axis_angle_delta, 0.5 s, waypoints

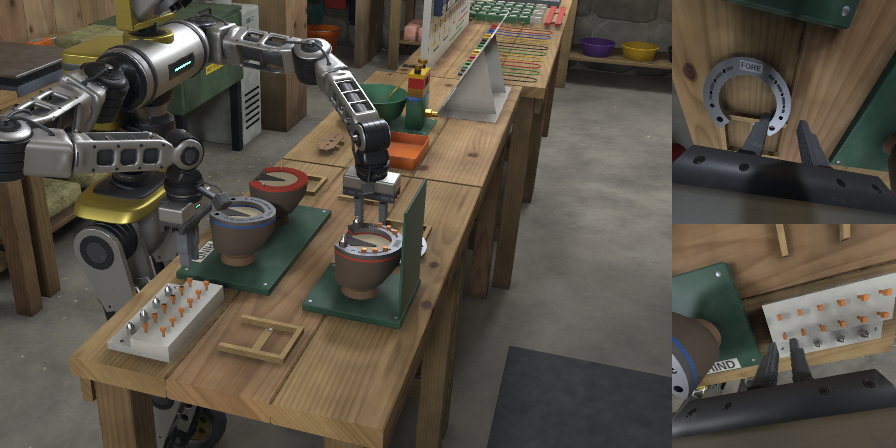R 258 -314 957, 0 0 -100, -5 -100 0, 17. L 528 -2 919, -1 13 -99, -100 8 2, 38. Base. Camera 840 -1457 1653, -23 87 -44, 96 27 2

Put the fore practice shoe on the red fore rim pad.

right position: 0.0 0.0 0.0
left position: 0.2 0.2 -3.7; rotation: -0.45 -0.86 -0.23 0.4
base: 0.0 0.0 0.0
